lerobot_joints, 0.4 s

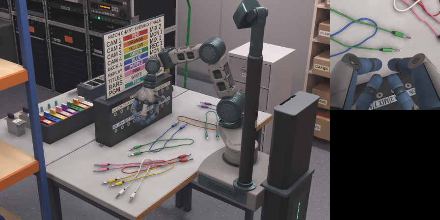R joints 40 -57 14 103 -23 55 -1, 536 90 987, 3 25 -97, 79 59 17, 21, tips 0 -20 157, 20 0 157, 0 20 157, -20 0 157. Torso joints 580. Base. Camera -863 1605 2016, 58 -69 -43, -77 -64 0
{"j1.pos": 40.1, "j2.pos": -56.7, "j3.pos": 14.4, "j4.pos": 102.8, "j5.pos": -23.3, "j6.pos": 54.9, "j7.pos": -0.9, "grip.pos": 13, "thumb_x.pos": 0.0, "thumb_y.pos": -20.3, "thumb_z.pos": 157.5, "index_x.pos": 20.1, "index_y.pos": 0.0, "index_z.pos": 157.4, "middle_x.pos": 0.0, "middle_y.pos": 20.1, "middle_z.pos": 157.4, "ring_x.pos": -20.4, "ring_y.pos": 0.0, "ring_z.pos": 157.4, "t1.pos": 579.8, "forward.pos": 0.0, "left.pos": 0.0, "turn_left.pos": 0.0}

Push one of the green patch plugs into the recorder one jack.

{"j1.pos": 40.0, "j2.pos": -56.2, "j3.pos": 15.3, "j4.pos": 103.0, "j5.pos": -22.5, "j6.pos": 52.8, "j7.pos": 0.6, "grip.pos": 13, "thumb_x.pos": 0.0, "thumb_y.pos": -20.9, "thumb_z.pos": 157.4, "index_x.pos": 20.1, "index_y.pos": 0.0, "index_z.pos": 157.3, "middle_x.pos": 0.0, "middle_y.pos": 20.1, "middle_z.pos": 157.4, "ring_x.pos": -20.1, "ring_y.pos": 0.0, "ring_z.pos": 157.3, "t1.pos": 579.8, "forward.pos": 0.0, "left.pos": 0.0, "turn_left.pos": 0.0}
